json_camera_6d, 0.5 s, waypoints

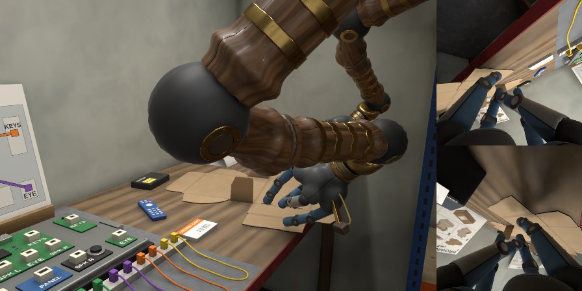R 348 33 1352, -75 65 14, -18 1 -98, 0, tips 0 29 159, 32 5 189, -1 38 190, -32 4 190. L 144 144 857, -53 54 65, -54 38 -75, 0, tips 0 -25 162, 32 -6 189, -1 -34 190, -32 -4 189. Base. Camera 401, 1 -98 -22
{"right": {"position": [0.348, 0.033, 1.352], "rotation": [0.642, 0.759, -0.107, -0.177, 0.011, -0.984], "gripper": 0.000, "thumb": [0.000, 0.029, 0.159], "index": [0.032, 0.005, 0.189], "middle": [-0.001, 0.038, 0.190], "ring": [-0.032, 0.004, 0.190]}, "left": {"position": [0.144, 0.144, 0.857], "rotation": [0.653, 0.752, -0.085, -0.537, 0.381, -0.752], "gripper": 0.000, "thumb": [0.000, -0.025, 0.162], "index": [0.032, -0.006, 0.189], "middle": [-0.001, -0.034, 0.190], "ring": [-0.032, -0.004, 0.189]}, "base": [0.000, 0.000, 0.000]}

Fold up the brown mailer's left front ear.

{"right": {"position": [0.348, 0.029, 1.362], "rotation": [0.683, 0.730, 0.002, -0.169, 0.161, -0.972], "gripper": 0.000, "thumb": [0.000, 0.031, 0.158], "index": [0.032, 0.005, 0.189], "middle": [-0.001, 0.036, 0.190], "ring": [-0.032, 0.004, 0.190]}, "left": {"position": [0.141, 0.148, 0.849], "rotation": [0.619, 0.765, -0.179, -0.524, 0.232, -0.819], "gripper": 0.000, "thumb": [0.000, -0.027, 0.161], "index": [0.032, -0.006, 0.189], "middle": [-0.001, -0.033, 0.189], "ring": [-0.032, -0.004, 0.189]}, "base": [0.000, 0.000, 0.000]}
